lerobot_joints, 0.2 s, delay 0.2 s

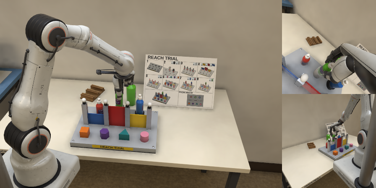R joints 22 17 113 42 39 -95, 622 -110 931, 0 2 -100, 93 37 1, 30, tips 21 39 176, 34 90 178, 9 89 178, -15 61 79, -31 59 72. Torso joints 505. Base. Camera -489 -563 1736, 80 24 -56, 30 -95 2
{"j1.pos": 22.4, "j2.pos": 17.0, "j3.pos": 112.7, "j4.pos": 42.1, "j5.pos": 38.8, "j6.pos": -94.5, "grip.pos": 22, "thumb_x.pos": 21.2, "thumb_y.pos": 38.8, "thumb_z.pos": 176.2, "index_x.pos": 33.6, "index_y.pos": 90.3, "index_z.pos": 178.0, "middle_x.pos": 8.5, "middle_y.pos": 89.5, "middle_z.pos": 177.9, "ring_x.pos": -14.7, "ring_y.pos": 61.5, "ring_z.pos": 79.5, "little_x.pos": -31.3, "little_y.pos": 59.2, "little_z.pos": 71.9, "t1.pos": 505.0, "forward.pos": 0.0, "left.pos": 0.0, "turn_left.pos": 0.0}

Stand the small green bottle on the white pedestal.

{"j1.pos": 22.5, "j2.pos": 17.5, "j3.pos": 113.0, "j4.pos": 43.3, "j5.pos": 38.2, "j6.pos": -95.6, "grip.pos": 11, "thumb_x.pos": 22.2, "thumb_y.pos": 55.8, "thumb_z.pos": 172.2, "index_x.pos": 32.6, "index_y.pos": 81.2, "index_z.pos": 175.0, "middle_x.pos": 8.5, "middle_y.pos": 81.5, "middle_z.pos": 174.9, "ring_x.pos": -15.1, "ring_y.pos": 61.9, "ring_z.pos": 79.3, "little_x.pos": -30.5, "little_y.pos": 59.0, "little_z.pos": 72.2, "t1.pos": 505.0, "forward.pos": -0.1, "left.pos": -0.1, "turn_left.pos": 0.0}
